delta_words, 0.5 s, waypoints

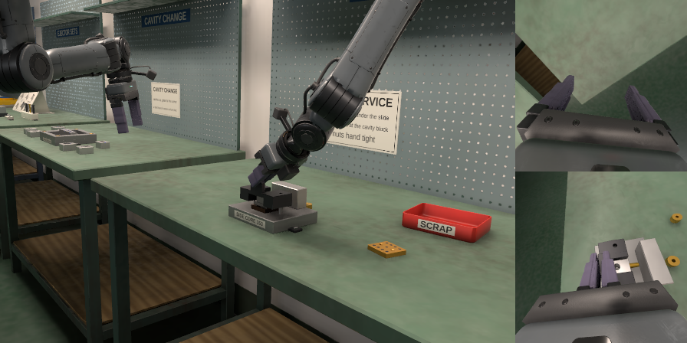R 5 234 1036, -50 62 60, 77 0 64, 10. L -360 157 1358, 15 98 8, -14 10 -99, 94. Base. Camera 336, 0 20 98, 100 -2 0

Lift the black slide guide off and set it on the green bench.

R left 1 up 39 away 5 tipaway 0 close 9 L right 0 B500500500
